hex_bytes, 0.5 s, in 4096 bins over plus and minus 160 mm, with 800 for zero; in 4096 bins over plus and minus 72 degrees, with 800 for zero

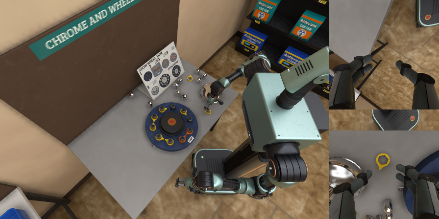R 346 1197 723, 0 100 0, -62 0 -78, 53, tips 0 -36 146, 12 35 147, -12 34 146. L 114 1130 144, -34 94 0, 90 33 -27, 52, tips 0 35 146, 12 -34 146, -12 -34 146. Base. Camera 1292, 0 87 50, 100 0 0

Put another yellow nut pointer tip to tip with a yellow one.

80D7FF8AC7FD7FF83993F8008008008008008008008008007FC8057FD800800800950800800800800800800800800800800800800
